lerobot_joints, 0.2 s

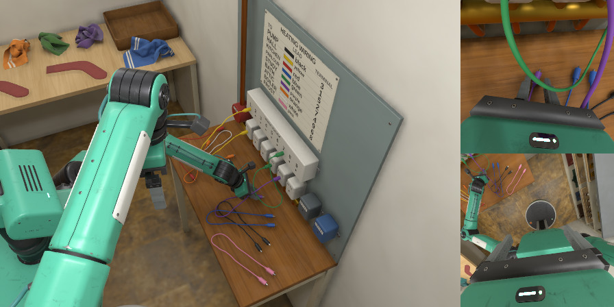R joints 160 13 -103 80 -24 107 -111, 349 5 1533, 0 0 -100, 0 -100 0, 110. L joints 42 62 -64 94 42 -42 42, 658 432 831, 62 -2 -79, -4 -100 0, 28. Torso joints 690. Base. Camera 417 -467 2110, 10 66 -74, 99 -16 -1
{"right_j1.pos": 159.8, "right_j2.pos": 12.8, "right_j3.pos": -103.2, "right_j4.pos": 79.6, "right_j5.pos": -23.6, "right_j6.pos": 106.7, "right_j7.pos": -111.2, "right_grip.pos": 100, "left_j1.pos": 41.7, "left_j2.pos": 62.3, "left_j3.pos": -63.7, "left_j4.pos": 94.2, "left_j5.pos": 41.8, "left_j6.pos": -42.1, "left_j7.pos": 41.8, "left_grip.pos": 25, "t1.pos": 690.3, "forward.pos": 0.0, "left.pos": 0.0, "turn_left.pos": 0.0}

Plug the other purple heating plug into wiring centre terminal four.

{"right_j1.pos": 159.9, "right_j2.pos": 12.8, "right_j3.pos": -103.2, "right_j4.pos": 79.7, "right_j5.pos": -23.6, "right_j6.pos": 106.6, "right_j7.pos": -111.1, "right_grip.pos": 100, "left_j1.pos": 41.3, "left_j2.pos": 60.8, "left_j3.pos": -64.1, "left_j4.pos": 91.7, "left_j5.pos": 41.7, "left_j6.pos": -40.9, "left_j7.pos": 40.7, "left_grip.pos": 25, "t1.pos": 690.3, "forward.pos": -0.1, "left.pos": 0.0, "turn_left.pos": 0.0}
